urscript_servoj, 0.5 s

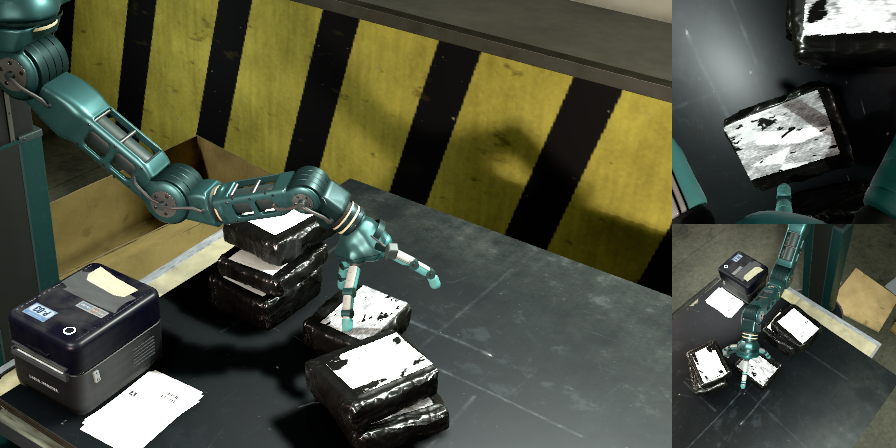R joints -16 48 63 12 -58 151, 720 191 926, 32 -1 -95, -74 -63 -24, 148, tips 0 -109 135, 94 54 137, -94 54 138. Torso joints 630. Camera 1448 -1010 1909, -49 71 -51, 81 58 4
servoj([-0.2833, 0.8460, 1.1004, 0.2116, -1.0055, 2.6385])
rq_move(0)
set_thumb([0.000, -0.109, 0.135])
set_index([0.094, 0.054, 0.137])
set_middle([-0.094, 0.054, 0.138])
set_torso([0.630])

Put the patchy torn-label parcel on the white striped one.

servoj([-0.2759, 0.7708, 1.1866, 0.2353, -1.1205, 2.8471])
set_thumb([0.000, -0.109, 0.134])
set_index([0.095, 0.055, 0.137])
